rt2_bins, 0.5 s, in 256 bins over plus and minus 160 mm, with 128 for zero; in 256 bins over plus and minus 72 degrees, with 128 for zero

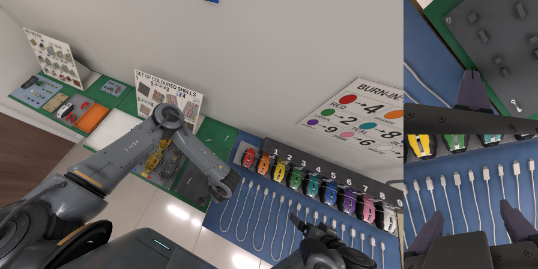R 296 -403 147, 34 0 -94, 0 -100 0, 94. L 258 -29 31, 0 0 -100, 71 70 0, 1. Base. Head 25 66. Camera 214 25 793, 37 17 -91, 42 -91 0

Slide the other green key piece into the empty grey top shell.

0 128 128 128 128 128 128 0 129 150 160 129 128 104 255 128 128 128 128 128
